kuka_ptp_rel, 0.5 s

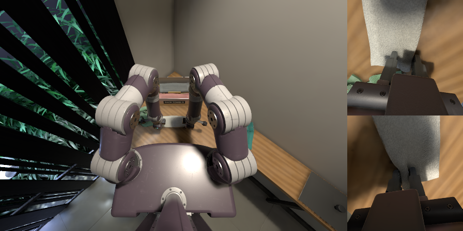R joints -17 48 37 104 1 -18 -70, 358 -98 819, 16 4 -99, 99 -7 15, 20. L joints -18 46 39 102 1 -17 -78, 358 95 818, 15 -4 -99, -98 7 -16, 32. Torso joints 802. Base. Head 0 63. Camera 5 0 1658, 45 0 -89, 0 -100 0

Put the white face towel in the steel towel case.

R: PTP_REL {A1 -0.10, A2 -0.42, A3 0.09, A4 0.37, A5 0.23, A6 -0.21, A7 -0.07}
R: GRIP(0.0)
L: PTP_REL {A1 0.26, A2 -0.34, A3 -0.15, A4 0.15, A5 -1.06, A6 0.59, A7 0.86}
L: GRIP(6.6)
